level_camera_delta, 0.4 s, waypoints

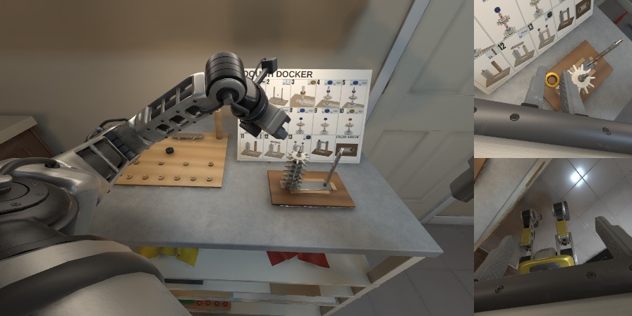R 259 123 74, 0 100 0, 82 0 -57, 110. L 102 233 379, 58 70 41, 58 0 -81, 20. Base. Head 35 40. Camera 412, 0 64 77, 100 0 0

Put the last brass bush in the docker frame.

R500500500 L552504470500503500492 B500500500
